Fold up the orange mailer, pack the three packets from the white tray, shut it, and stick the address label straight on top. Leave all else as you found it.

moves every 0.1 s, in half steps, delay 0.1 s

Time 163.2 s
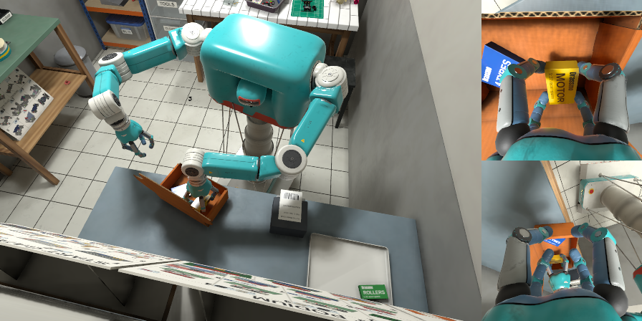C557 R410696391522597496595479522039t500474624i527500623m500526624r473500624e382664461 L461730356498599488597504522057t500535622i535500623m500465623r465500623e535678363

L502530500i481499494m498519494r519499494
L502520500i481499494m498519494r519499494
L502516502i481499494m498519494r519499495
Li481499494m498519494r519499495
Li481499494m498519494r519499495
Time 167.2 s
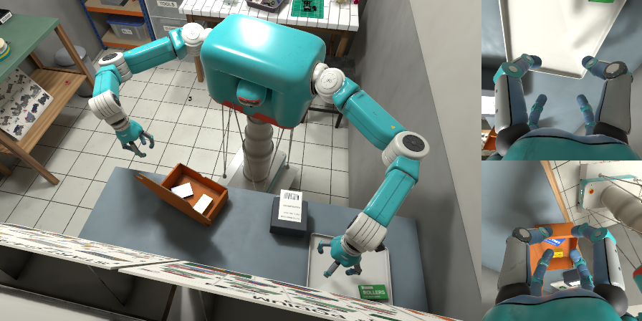C557 R410696391522597496595479522039t500474624i527500623m500526624r473500624e382665461 L570712295491599492573501432076t500545623i545500623m500455623r455500623e614661360

L568522461
L560528466500502500500
L559532466
L556530467
L556530467
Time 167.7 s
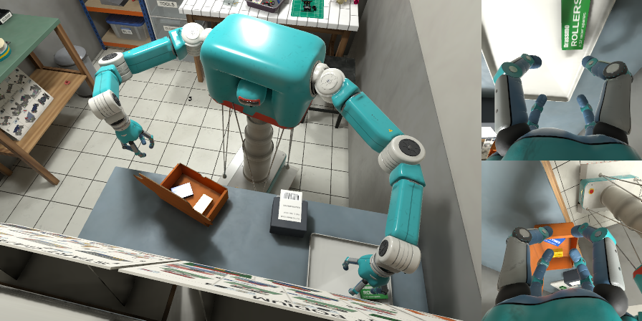C557 R410696391522597496595479522039t500474624i527500623m500526624r473500624e382665461 L587720285491599492571501430076t500545623i545500623m500455623r455500623e612665359

L554528467
L547526471
L537520479
L522508491
hold
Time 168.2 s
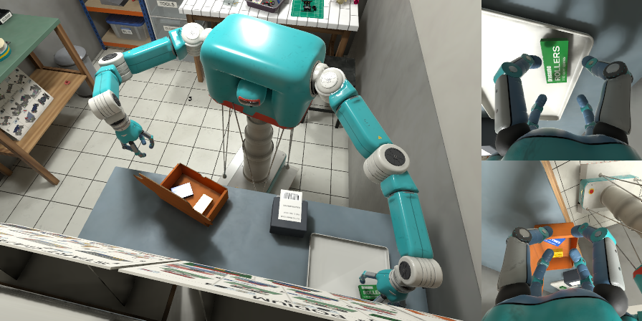C557 R410696391522597496595479522039t500474624i527500623m500526624r473500624e382665461 L598726278491599492571501430076t500545623i545500623m500455623r455500623e601668355

hold
hold
L505506505t500499500i498500500m500502500r502500500
L508514510i499500500m500501500r501500500
L508518510500498500500
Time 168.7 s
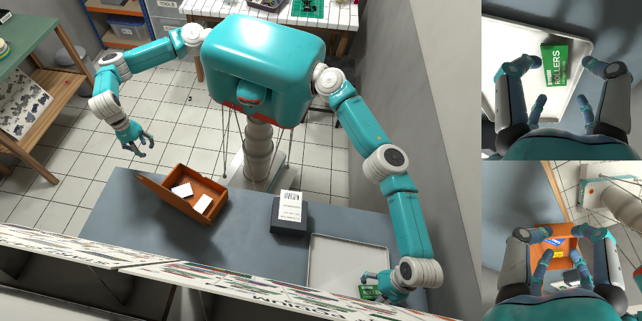C557 R410696391522597496595479522039t500474624i527500623m500526624r473500624e382665461 L599728279491599492571500430075t500544623i544500623m500456623r456500623e603669356

L509520508
L505522505
L502522502
L500518502
L500512502
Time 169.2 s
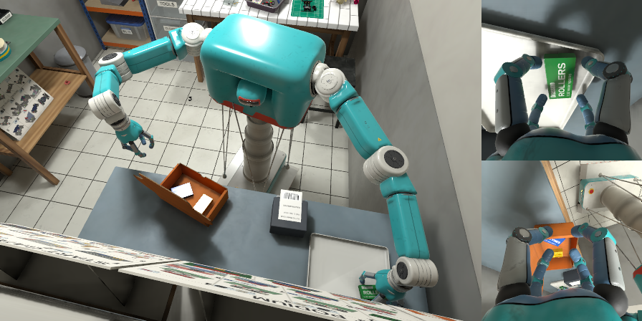C557 R410696391522597496595479522039t500474624i527500623m500526624r473500624e382665461 L600735280491599492572500430074t500544623i544500623m500456623r456500623e603672356

L502506502
hold
Li501500500
L500502500
hold
hold
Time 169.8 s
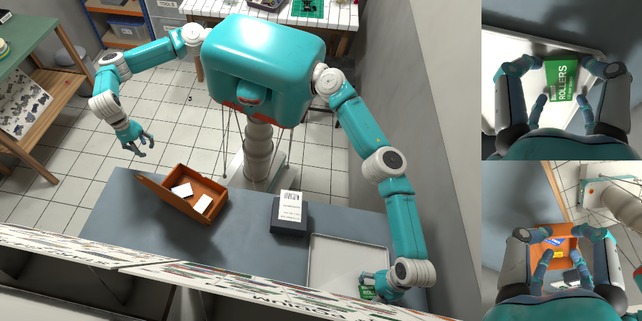C557 R410696392522597496595479522039t500474624i527500623m500526624r473500624e382665461 L600735280492599492572500430074t500544623i543500622m500456623r456500623e603672356

Lt500496500i496500501m500504500r504500500
Lt500495500i495500501m500505500r505500500
Lt500495500m500505500r505500500
Lt500495500i495500500m500505500r505500500
Lt500495500i495500500m500505500r505500500
Lt500495500i495500500m500505500r505500500
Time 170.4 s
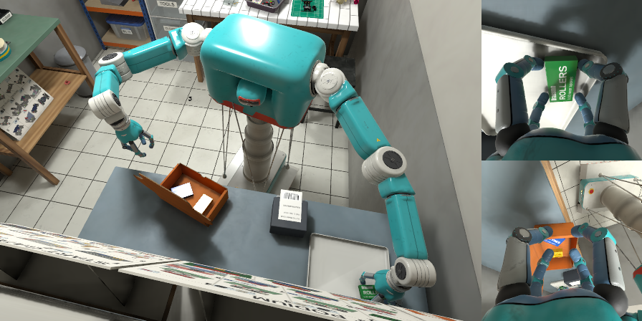C557 R410696392522597496595479522039t500474624i527500623m500526624r473500624e382665461 L601735280492599492572500430061t500537623i540500623m500462623r462500623e603672356

Lt500495500i495500500m500505500r505500500
Lt500495500m500501500r501500500
Lt500499500i499500501m500502500r502500500
Lt500494498i491500499m500510498r510500498
Lt500489496i483500496m500518495r518500495
Lt500485495i478500494m500522493r521500493
hold
Lt500487496i481500495r519500494
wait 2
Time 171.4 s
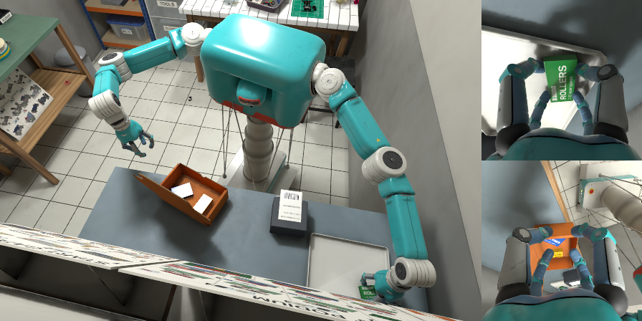C557 R410696391522597496595479522039t500474624i527500623m500526624r473500624e382665461 L600735280491599492572500430052t500532623i536500622m500467623r467500622e603672356

hold
L500490500
L500478500
L500466502
L502460502r517500495
L502464502
L500472502
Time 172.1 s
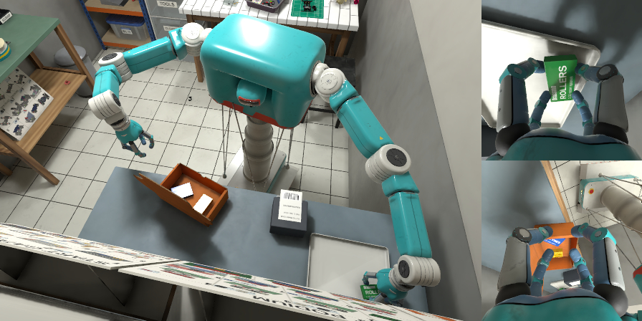C557 R410696391522597496595479522039t500474624i527500623m500526624r473500624e382665461 L600729280491599492572500430052t500532623i535500622m500467623r468500622e606669357

hold
L502492500
hold
L500498502
hold
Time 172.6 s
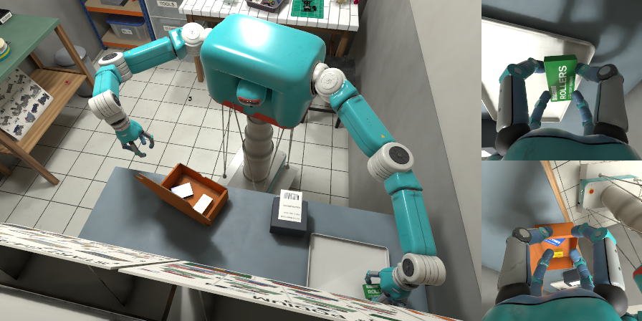C557 R410696391522597496595479522039t500474624i527500623m500526624r473500624e382665461 L600726280491599492572500430052t500532623i535500622m500467623r468500622e606668357

hold
L483484513500496500500e523490509
L462472525500492500500e542482521
L445462535500488500500e543478519
L434456539500486502500
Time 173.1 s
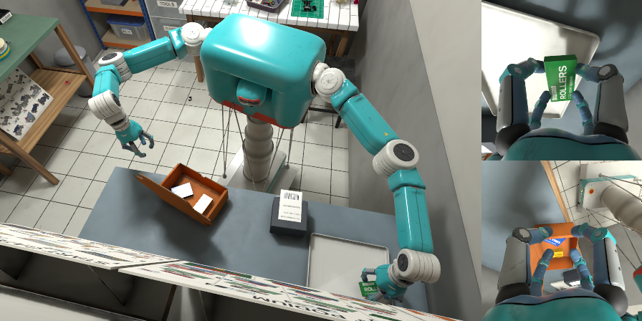C557 R410696391522597496595479522039t500474624i527500623m500526624r473500624e382664461 L595723283492599491575500433052t500532623i535500622m500467623r468500622e613665360

L430454542500486502500
L431454545502486500500
L427458546502484500500
L422466547502484502500
L418476550502484502500i481499495m501520493r516499495
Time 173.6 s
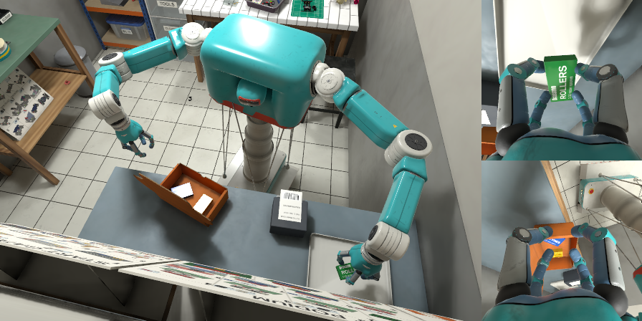C557 R410696391522597496595479522039t500474624i527500623m500526624r473500624e382664461 L574712295493599490583501445052t500532623i535500622m500467623r468500622e617660362

L413484553500482502500i481499495m501520493r516499495
L409492554500482502500i481499495m501520493r516499495
L409496554502482500500i481499494m501520493r516499495e469504483
L408496556502482500500i481499494m502520493r516499495
L408496556502482502500i481499494m502520493r516499495
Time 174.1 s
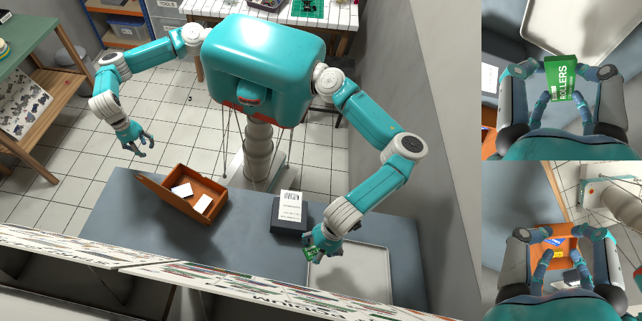C557 R410696391522597496595479522039t500474624i527500623m500526624r473500624e382664461 L547709311494599489592501461052t500532623i535500622m500467623r468500622e610661358

L408498556502482502500i481499495m502520493r516499495
L406496556502482500500i482499495m502520493r516499495
L406496556500482500500i482499495m502520493r516499495
L408496556500482502500i481499495m502520493r516499495
L410496556502482502500i481499495m502520493r516499495
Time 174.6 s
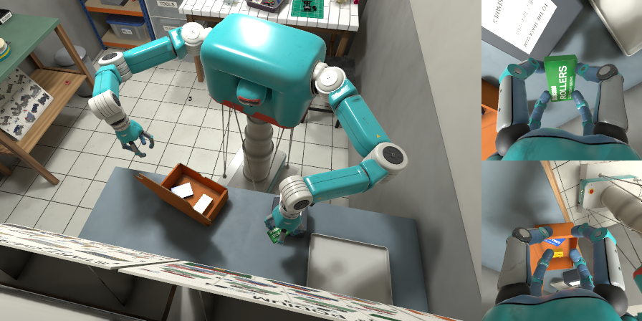C557 R410696391522597496595479522039t500474624i527500623m500526624r473500624e382664461 L524709324495599489597502476052t500532623i535500622m500467623r468500622e593665352

L408496556502482500500i481499495m502520493r516499495
L408496556500482500500i481499495m502520493r516499495
L408496556500482502500i481499495m502520493r516499495
L411498554500484502500i481499495m502520493r516499495e412500502
L411498554500484500500i481499495m502520493r516499495
